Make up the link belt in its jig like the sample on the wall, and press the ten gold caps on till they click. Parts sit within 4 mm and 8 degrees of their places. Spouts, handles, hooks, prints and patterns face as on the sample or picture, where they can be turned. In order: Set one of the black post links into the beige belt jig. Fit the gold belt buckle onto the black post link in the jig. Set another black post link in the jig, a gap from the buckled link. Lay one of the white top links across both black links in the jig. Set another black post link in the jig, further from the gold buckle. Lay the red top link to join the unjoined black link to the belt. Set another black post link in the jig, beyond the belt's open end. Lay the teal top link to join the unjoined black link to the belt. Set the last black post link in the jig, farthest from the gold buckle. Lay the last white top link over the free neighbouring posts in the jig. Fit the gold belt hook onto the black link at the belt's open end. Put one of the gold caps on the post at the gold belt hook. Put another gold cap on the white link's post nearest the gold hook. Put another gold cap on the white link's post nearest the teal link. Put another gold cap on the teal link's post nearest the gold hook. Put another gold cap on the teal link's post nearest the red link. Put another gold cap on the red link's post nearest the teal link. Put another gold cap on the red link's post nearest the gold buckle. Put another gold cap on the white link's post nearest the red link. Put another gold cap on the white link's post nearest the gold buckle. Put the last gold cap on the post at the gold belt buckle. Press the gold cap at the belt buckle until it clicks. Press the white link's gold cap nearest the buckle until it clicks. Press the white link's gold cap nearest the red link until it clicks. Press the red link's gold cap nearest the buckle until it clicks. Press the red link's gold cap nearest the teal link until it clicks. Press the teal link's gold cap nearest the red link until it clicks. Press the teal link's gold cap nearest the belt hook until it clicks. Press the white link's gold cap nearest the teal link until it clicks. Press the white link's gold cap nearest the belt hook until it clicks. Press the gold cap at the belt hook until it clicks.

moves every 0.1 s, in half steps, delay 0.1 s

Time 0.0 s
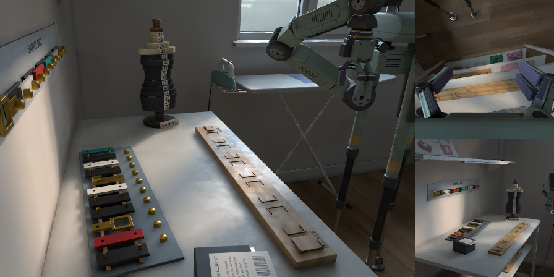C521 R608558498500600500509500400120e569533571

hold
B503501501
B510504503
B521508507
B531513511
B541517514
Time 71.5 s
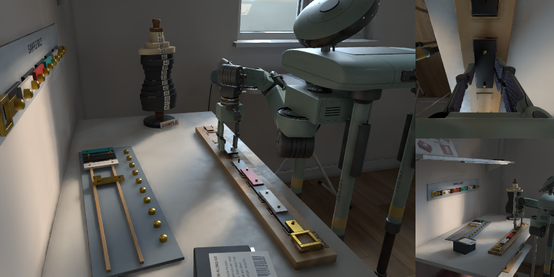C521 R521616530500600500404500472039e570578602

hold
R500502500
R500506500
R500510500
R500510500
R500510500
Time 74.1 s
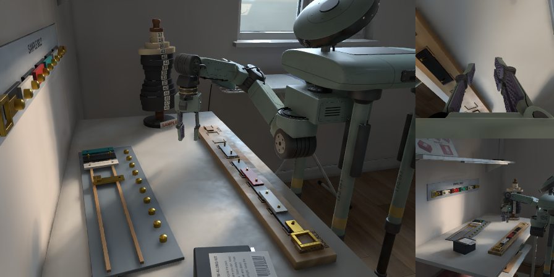C521 R483607530501600500402501522040e545570593

R391500501501538503500e423510464
R391502501501538503500
R392502499501538503500
R391500501501538503500
R391500501501538503500
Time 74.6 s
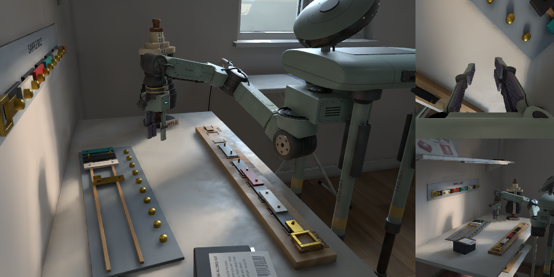C521 R455607530501600500415501553040e526570583

R390502499501538503500
R390502499501540503500
R390506499501540503500
R391510501501538503500
R396518501502538501500
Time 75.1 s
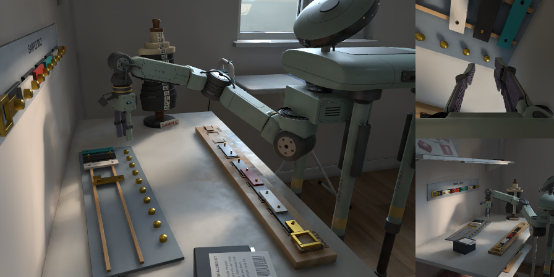C521 R427608530501600500439501579040e509571565

R403524501502536501500
R423526499501532503500
R452524498501522503500
R474518500502514504500
R490510501
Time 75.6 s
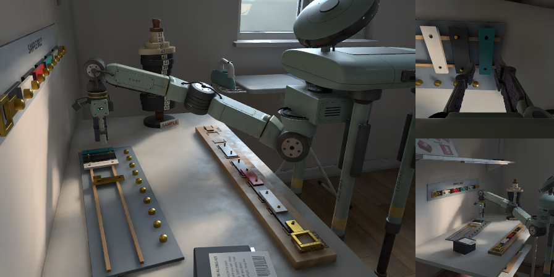C521 R408613530501600499461501592040e494577540

hold
R499502502500500500500
hold
hold
hold
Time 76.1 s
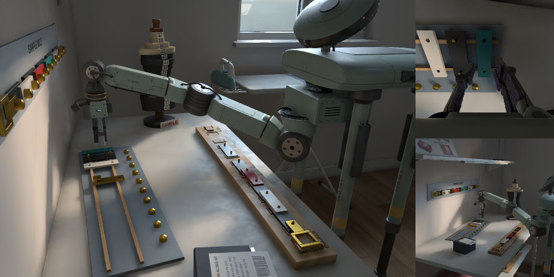C521 R407614530500600500463500593040e494578539

R503516499
R503532499
R503536499
R501526498
R501512498
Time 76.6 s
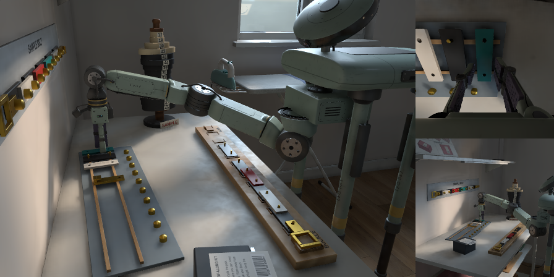C521 R408619530500600500463500593040e494579543

hold
hold
R499500502500500500490
hold
R500502500
hold
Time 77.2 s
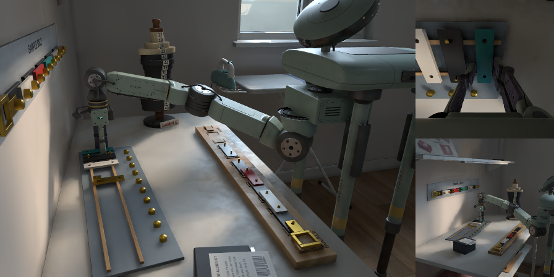C521 R408620530500600500463500593032e494580544

hold
R500502500500500500497
hold
hold
R500480500500500500490
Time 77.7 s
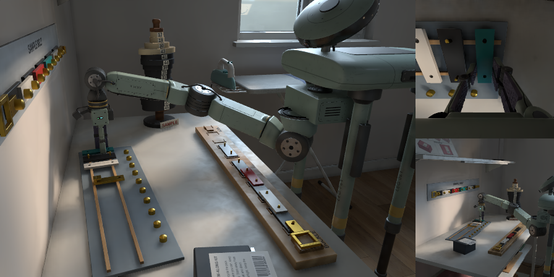C521 R408620530500600500463500593032e495580545

R503460499500498500500
R514444497500492500500
R528444496500484500500
R553458495500476500500e538462559
R574476492498470499500
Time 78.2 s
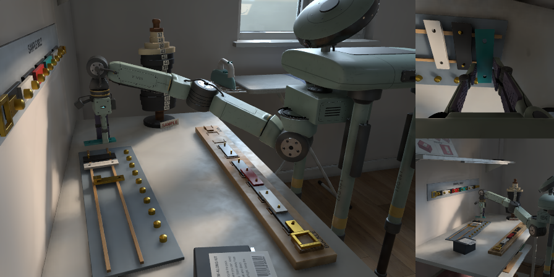C521 R412609529499600500456499590031e496575544

R595490491498466499500
R607498487499464497500
R614500487499462497500
R614500487499460497500
R614500487499460497500
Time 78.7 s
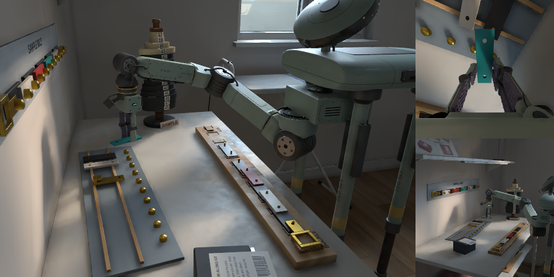C521 R437608527499600501430499571031e512568567

R611498484498462496500
R610500486498462496500
R612500487499462497500
R614500487499460497500
R613500485499462497500
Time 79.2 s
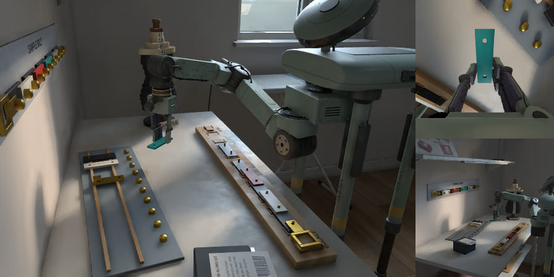C521 R466607523499600501410499543031e529567582

R612500487499462497500
R613500485499460497500
R610500486499462497500
R612500487499462497500
R614500487499460497500
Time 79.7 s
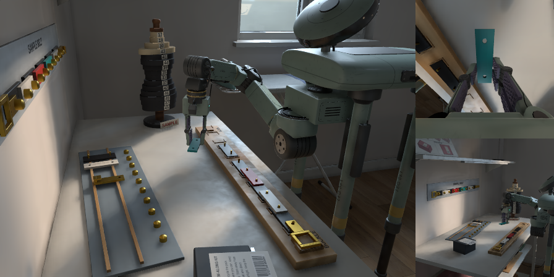C521 R495607520499600501401499511031e541571592

R613500485499460497500
R605504487499462497500
R593508490498462496500e528514515
R569512491498470496500e533500511
R536514494499482497500e527492505
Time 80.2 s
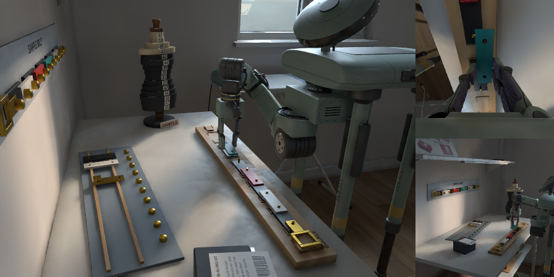C521 R521609517499600500403499477031e550576597

R514516497e517496503
R504514498
R500508500
R500504500
hold
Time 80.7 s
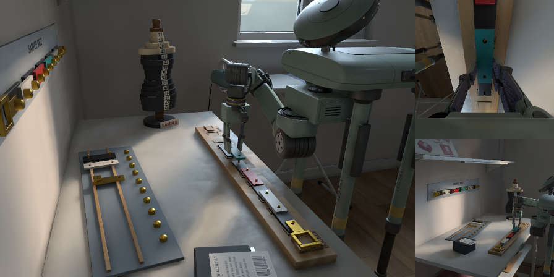C521 R524612517500600500404500472031e553575598

hold
R500502500500498500500
R500508500
R500512500500498500500
R498512499
R498512499
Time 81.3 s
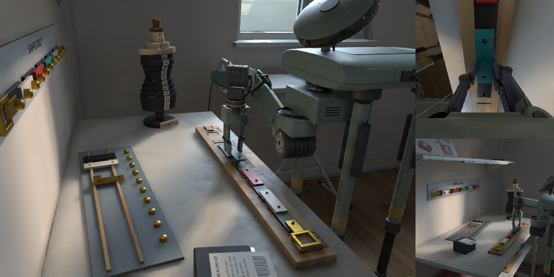C521 R525614516500600500404500471031e553576599

R500514500
R500514500
R500512500
R500506500
hold
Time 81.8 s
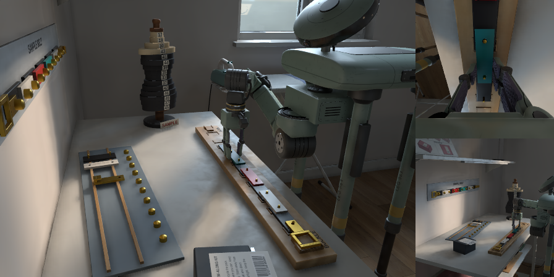C521 R524617516500600500404500470031e553578599

R500502500500500500500
hold
R500502500500500500510
R500502500500500500508
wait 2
R500498500
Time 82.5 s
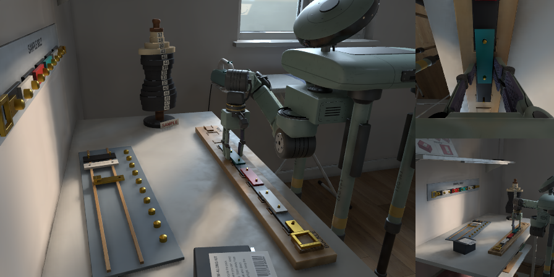C521 R524617516500600500404500470039e553578599

R500486500
R499470502
R488458500500506500500
R474460500500514500507
R443470500500526500500
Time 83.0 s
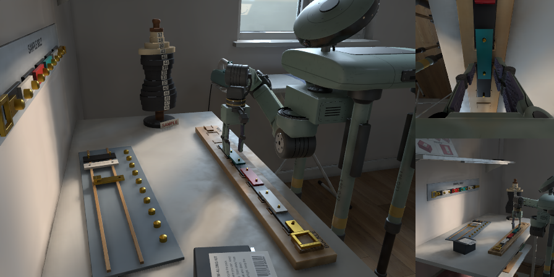C521 R524612516500600500404500472039e553576598

R417482500500534500500e484458476
R400494499500538500500e459476475
R394498500500538500500e439498476
R391502498500538500500e439496474
R391502498501538503500e438500471
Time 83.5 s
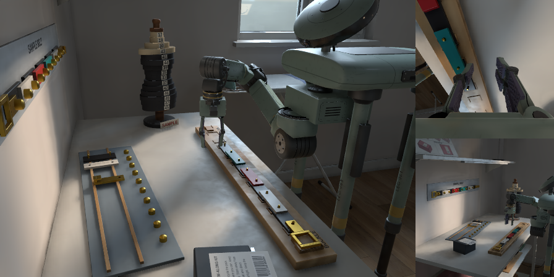C521 R503607516501600500400501500046e544570593

R391500498501540503500e432510469
R388502498501540503500e436508467
R390502499501538503500
R391500498501538503500
R390500499501538503500
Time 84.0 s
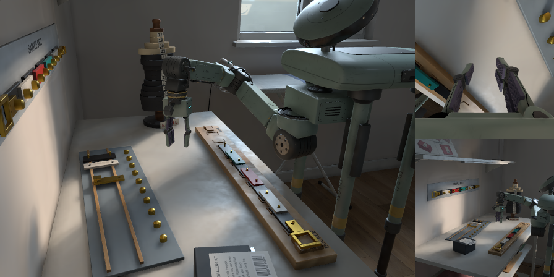C521 R475607516501600500406501534046e529570584

R391502498501538503500
R388502498501540503500
R391500498501538503500
R390500499501538503500
R391502498501538503500
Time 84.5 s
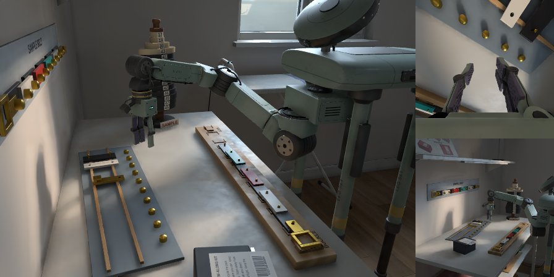C521 R446607516501600500423501564046e514568570

R388508498501540503500
R391514498501538503500
R397520499501538503500
R407526498501538503500
R436526498501528503500
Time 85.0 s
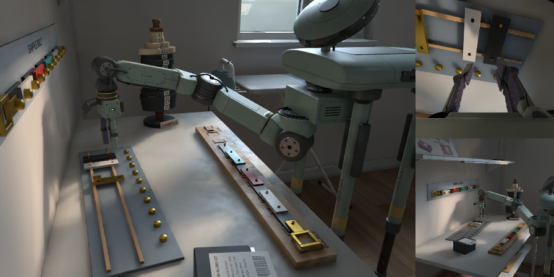C521 R419609515501600499449501586046e499572548

R463522498502518504500
R484514499
hold
R498502499500500500500
hold
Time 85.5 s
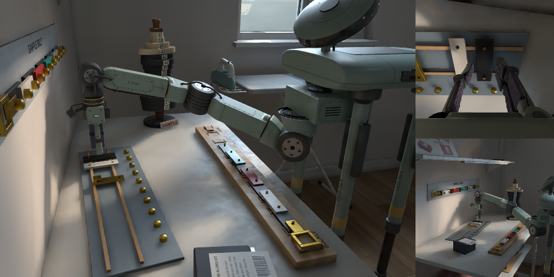C521 R409614515500600500462500593046e494576537

hold
R501516498
R501532498
R500534500
R500526500
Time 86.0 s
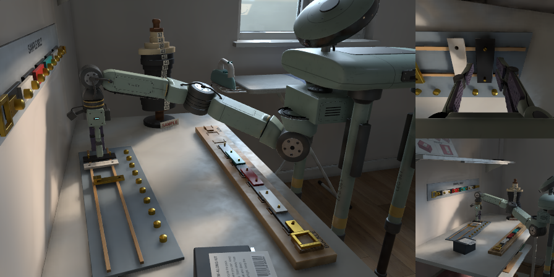C521 R410617515500600500462500593046e494577539

R500514500
hold
hold
R500498500500500500491
hold
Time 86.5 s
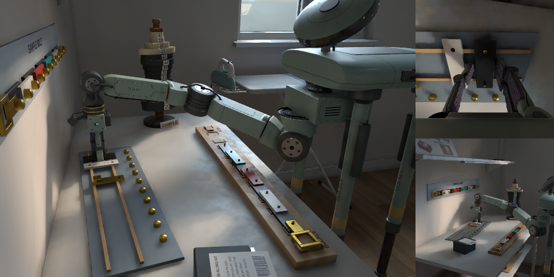C521 R409620515500600500462500593046e494579541

R500500500
hold
hold
hold
R500480500500500500490
R502460501
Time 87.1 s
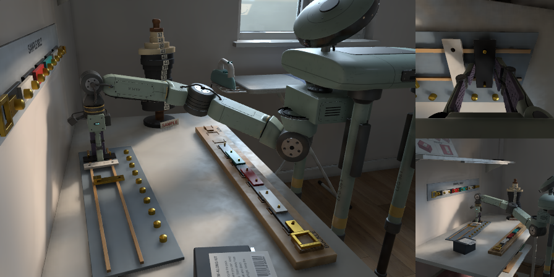C521 R409620515500600500462500593039e494579541

R511444505500492500500
R525444513500484500500
R551458527500474500500
R576476538500468500500
R592490546498462499500
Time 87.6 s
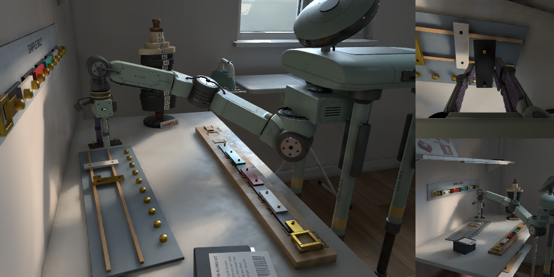C521 R417608519499600501450499587039e497572544

R596496546498462499500
R600500548499460497500
R598500547499462497500
R600502548499462497500
R597500549499462497500
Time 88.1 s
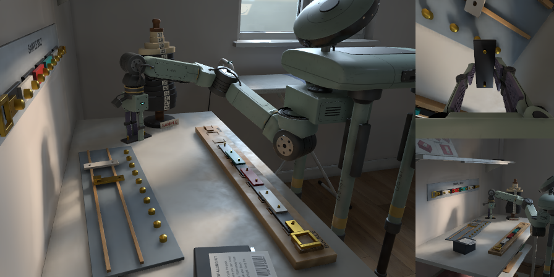C521 R441607531499600500424499565039e516569572

R598500547499460497500
R598500547499460497500
R597500549499462497500
R599500550499462497500
R598500547499462497500
